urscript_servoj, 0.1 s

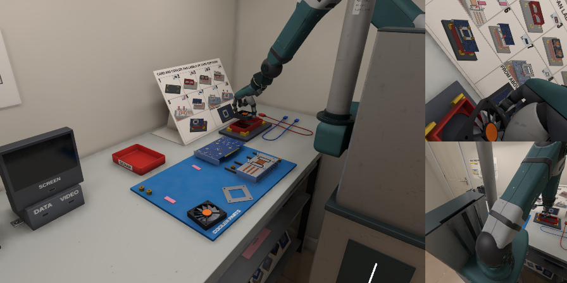R joints -76 44 103 -5 -19, 206 588 87, 20 0 -98, -2 100 0, 45, tips 15 5 124, 15 85 125, 6 45 62. Torso joints 714. Base. Camera -747 20 478, 72 55 -43, 61 -79 2
servoj([-1.3227, 0.7599, 1.7943, -0.0873, -0.3346])
rq_move(136)
set_thumb([0.015, 0.005, 0.124])
set_index([0.015, 0.085, 0.125])
set_middle([0.006, 0.045, 0.062])
set_torso([0.714])
set_base([0.000, 0.000, 0.0000])

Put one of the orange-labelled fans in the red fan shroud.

servoj([-1.3321, 0.7931, 1.7704, -0.0823, -0.3205])
rq_move(176)
set_thumb([0.016, 0.017, 0.124])
set_index([0.016, 0.075, 0.125])
